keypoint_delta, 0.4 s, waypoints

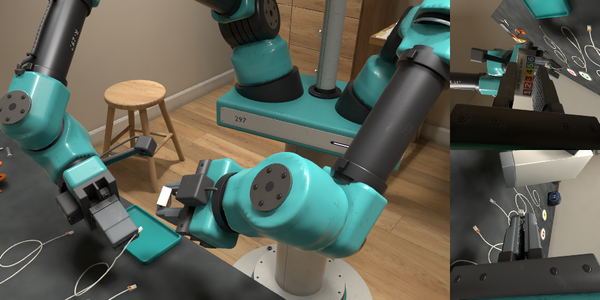R -137 409 452, 62 35 -71, 8 -92 -39, 5. L -63 368 463, -70 45 55, -28 53 -80, 24. Camera 1330, 0 52 85, 100 0 0

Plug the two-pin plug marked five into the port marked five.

R490499489532490530531500532 L471491506524501528517533489
